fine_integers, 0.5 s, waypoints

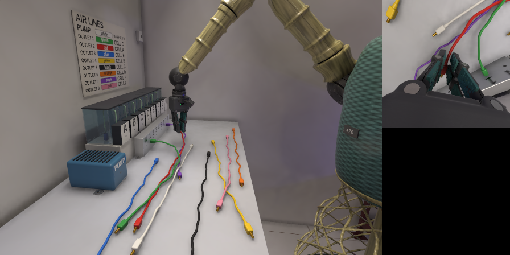R 746 -328 87, 0 0 -100, 86 51 0, 13. Base. Camera 689 629 379, 0 -96 -29, -100 0 1
74597,-32806,8743,15598,27242,-11,1292,0,0,0

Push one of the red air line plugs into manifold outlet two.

77601,-32029,9059,7006,30614,-27,4,-21,0,2
